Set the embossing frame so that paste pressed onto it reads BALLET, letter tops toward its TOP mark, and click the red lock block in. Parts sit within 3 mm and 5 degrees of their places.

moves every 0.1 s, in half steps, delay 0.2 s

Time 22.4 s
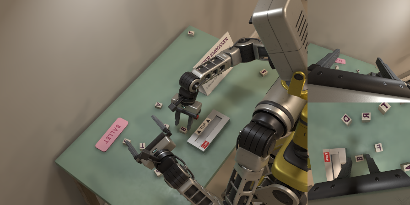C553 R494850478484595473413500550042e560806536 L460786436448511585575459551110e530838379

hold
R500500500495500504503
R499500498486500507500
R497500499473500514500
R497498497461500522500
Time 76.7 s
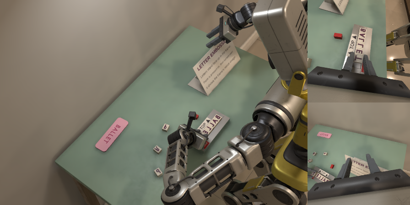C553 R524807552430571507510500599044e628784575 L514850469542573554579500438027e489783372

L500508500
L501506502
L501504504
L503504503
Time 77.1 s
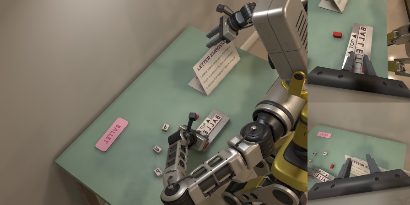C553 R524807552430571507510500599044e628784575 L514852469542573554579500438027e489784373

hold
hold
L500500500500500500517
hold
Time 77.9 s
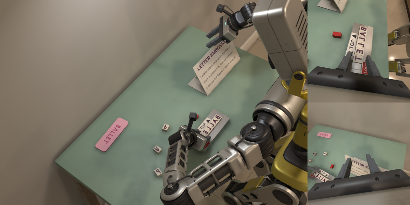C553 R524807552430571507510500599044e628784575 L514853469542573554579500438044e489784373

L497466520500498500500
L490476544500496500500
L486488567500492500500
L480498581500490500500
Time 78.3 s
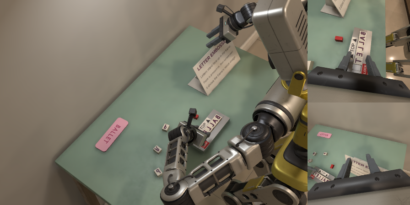C553 R524807552430571507510500599044e628784575 L514847471542573554579500439044e489783373

L478500588500490500500
L482504581500490500500
L487512564500492500500e481506560
L491516539
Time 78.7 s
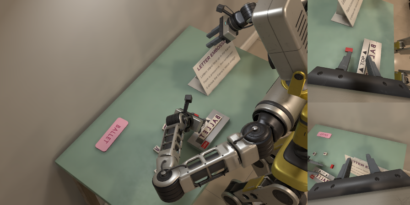C553 R524807552430571507510500599044e628784575 L510846487539573556583500444044e482785387

L494516519501498502500
L498510505
L500506500
hold
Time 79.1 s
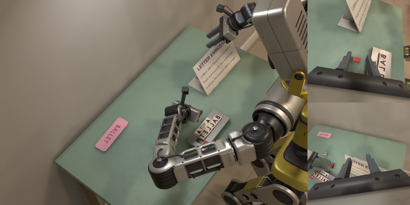C553 R524807552430571507510500599044e628784575 L508848497536573557585500447044e479787397

hold
L500512500
L500524500
L500530500
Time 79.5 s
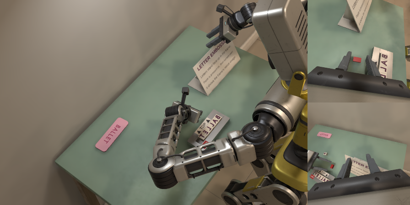C553 R524807552430571507510500599044e628784575 L508849497536573558585500447044e479787397

L499528498
L499520498
L500512500
L501506502
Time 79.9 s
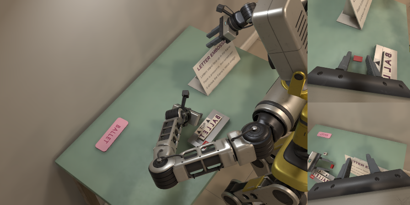C553 R524807552430571507510500599044e628784575 L508855497536573558585500447044e479790398

L500504500
hold
hold
L500500500500500500473
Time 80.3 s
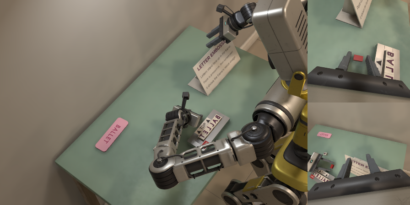C553 R524807552430571507510500599044e628784575 L508856497536573558585500447044e479791398

hold
hold
hold
hold
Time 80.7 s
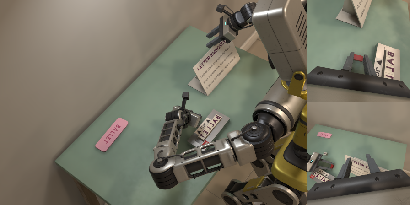C553 R524807552430571507510500599044e628784575 L508857497536573558585500447027e479791398

hold
L500484500
L499464498
L500446487
L502442470500502500500
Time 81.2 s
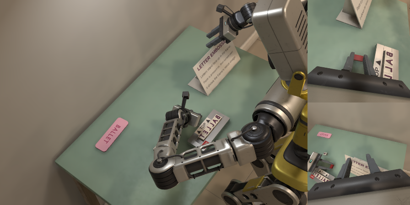C553 R524807552430571507510500599044e628784575 L508854497536573558585500447027e479790398

L504458441499506498500
L508482414499508498500
L508496397502510499500
L507500394500512500500
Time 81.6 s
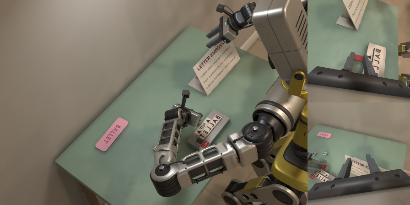C553 R524807552429571507510500599044e628784575 L508844488537573557583500445027e481785389

L506500409499510498500
L506502432499508498500
L504512463
L500522483
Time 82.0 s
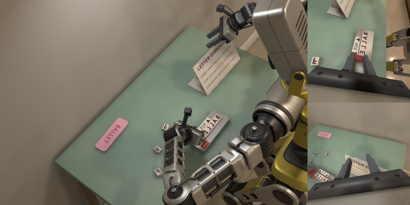C553 R524807552429571507510500599044e628784575 L510844467541573555580500439027e490782370

L501526496
L500524500
L500516500
hold
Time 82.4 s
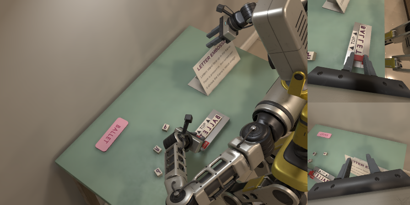C553 R524807552430571507510500599044e628784575 L510848464542573554579500438027e493782367

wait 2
L501500502
L502504506
L504506505
L503508503
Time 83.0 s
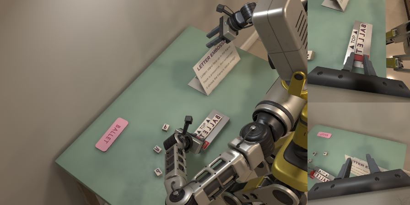C553 R524807552430571507510500599044e628784575 L510850464542573554579500438027e492782368

L501510502
L500510500
L500508500
L500508500
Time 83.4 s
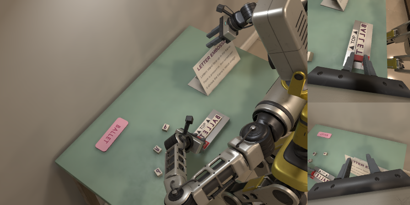C553 R524807552430571507510500599044e628784575 L511851465542573554579500438027e492783369

L500504500
L500502500
hold
hold
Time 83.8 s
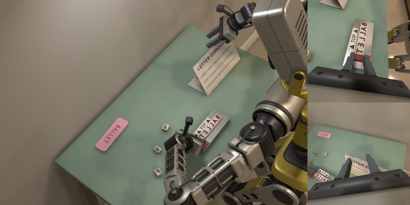C553 R524807552430571507510500599044e628784575 L510853464542573554579500438027e492784369

L500506500
L500510500
L500514500
L500516500
L500516500
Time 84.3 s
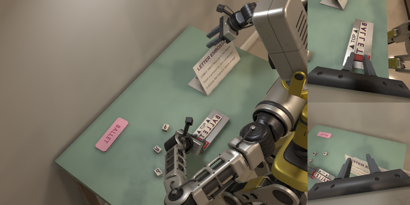C553 R524806552429571507510500599044e628784575 L510853464542573554579500438027e492784369

hold
L500516500
hold
L500512500
L500506500
L501502502
L501498502
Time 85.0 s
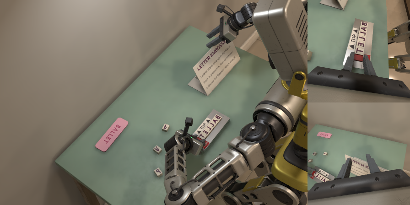C553 R524807552429571507510500599044e628784575 L510853464543573554579500438027e492784369

L500496500
hold
hold
L500500500
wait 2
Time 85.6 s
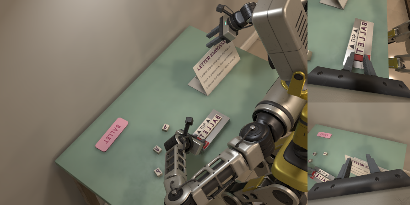C553 R524807552430571507510500599044e628784575 L510853464542573554579500438027e492784369

hold
L500500500500500500517
hold
hold
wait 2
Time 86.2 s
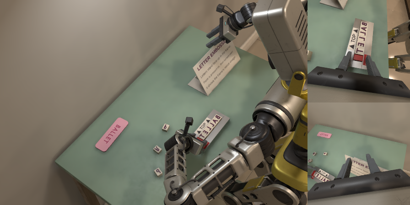C553 R524807552430571507510500599044e628784575 L510853464542573554579500438044e492784369

L500486500
L500466500
L493444492
L485430482
L473426465
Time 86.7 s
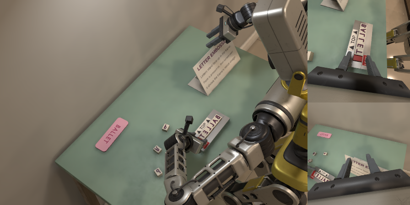C553 R524807552430571507510500599044e628784575 L511850464542573554579500438044e492783368

L461432450
L462448452
L473466467
L486484484
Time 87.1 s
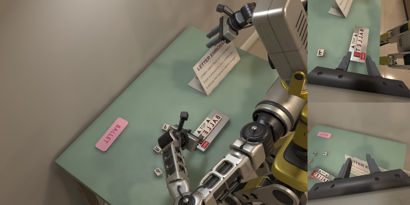C553 R524807552429571507510500599044e628784575 L505835457542573554579500438044e499777360

L494494494
hold
hold
hold
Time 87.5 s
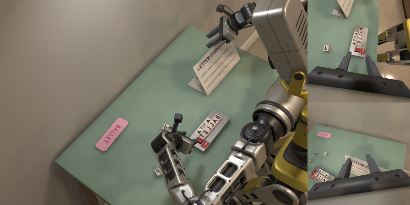C553 R524807552430571507510500599044e628784575 L501830453542573554579500438044e503776357

hold
hold
hold
hold
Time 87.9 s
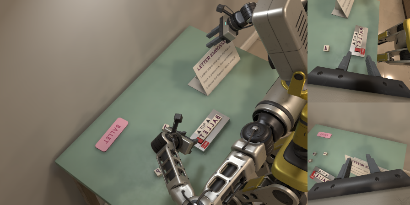C553 R524807552430571507510500599044e628784575 L501830453542573554579500438044e503776357

hold
hold
hold
